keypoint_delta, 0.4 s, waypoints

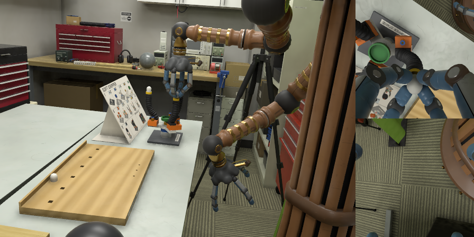R 290 691 1278, 42 85 30, -66 52 -54, 195, tips 0 -110 179, 109 0 179, 0 109 179, -109 0 179. L 17 308 1473, 0 100 0, 93 0 -36, 17, tips 0 18 177, 18 0 177, 0 -19 178, -19 0 178. Base. Camera 1311, 2 28 96, 100 -7 0

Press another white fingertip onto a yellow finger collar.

R500500500499500500500501500i500500500m500500500r500500500 L499510500487501505515501495t500482489i475500484m500526484r525502485 B500500500
